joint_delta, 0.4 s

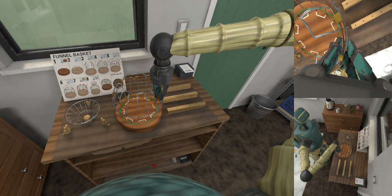R joints 126 47 68 130 -75 -82 115, 555 -147 1060, 9 -7 -99, -62 -78 -1, 15. Torso joints 607. Base. Head -9 44. Camera 131 -14 1459, 71 -11 -70, -16 -99 0

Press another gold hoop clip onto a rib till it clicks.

R499501497501497503500515 B500500500
